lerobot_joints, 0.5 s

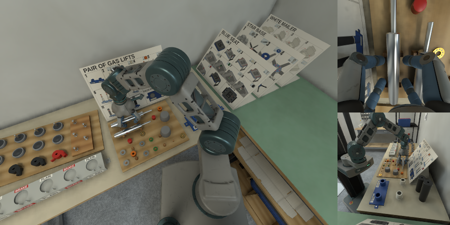R joints 1 -65 39 92 -1 49 -98, 412 390 40, -1 1 -100, -96 29 1, 61, tips 0 -40 158, 40 0 158, 0 40 158, -40 0 158. Torso joints 525. Base. Head 1 57. Camera 10 164 724, 55 1 -84, 2 -100 0
{"j1.pos": 1.0, "j2.pos": -65.1, "j3.pos": 38.6, "j4.pos": 91.8, "j5.pos": -0.9, "j6.pos": 49.2, "j7.pos": -98.1, "grip.pos": 38, "thumb_x.pos": 0.0, "thumb_y.pos": -39.6, "thumb_z.pos": 157.5, "index_x.pos": 39.7, "index_y.pos": 0.0, "index_z.pos": 157.7, "middle_x.pos": 0.0, "middle_y.pos": 40.0, "middle_z.pos": 157.7, "ring_x.pos": -39.7, "ring_y.pos": 0.0, "ring_z.pos": 157.7, "t1.pos": 525.1, "forward.pos": 0.0, "left.pos": 0.0, "turn_left.pos": 0.0, "pan.pos": 1.0, "tilt.pos": 56.9}

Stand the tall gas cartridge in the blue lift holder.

{"j1.pos": 1.1, "j2.pos": -65.2, "j3.pos": 38.7, "j4.pos": 92.0, "j5.pos": -0.9, "j6.pos": 48.7, "j7.pos": -98.1, "grip.pos": 32, "thumb_x.pos": 0.0, "thumb_y.pos": -34.6, "thumb_z.pos": 157.5, "index_x.pos": 33.7, "index_y.pos": 0.0, "index_z.pos": 157.7, "middle_x.pos": 0.0, "middle_y.pos": 34.0, "middle_z.pos": 157.7, "ring_x.pos": -33.7, "ring_y.pos": 0.0, "ring_z.pos": 157.7, "t1.pos": 525.2, "forward.pos": 0.2, "left.pos": 0.0, "turn_left.pos": 0.0, "pan.pos": 0.9, "tilt.pos": 56.9}
